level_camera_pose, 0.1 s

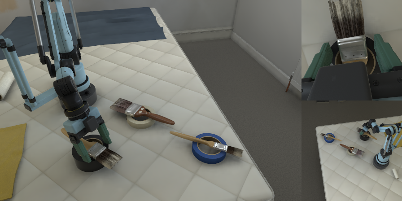R -179 546 486, 28 94 -20, -58 0 -82, 76. Camera 614, -2 60 80, 100 3 0
R455637372528594480442500418076

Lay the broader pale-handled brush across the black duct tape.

R455633372
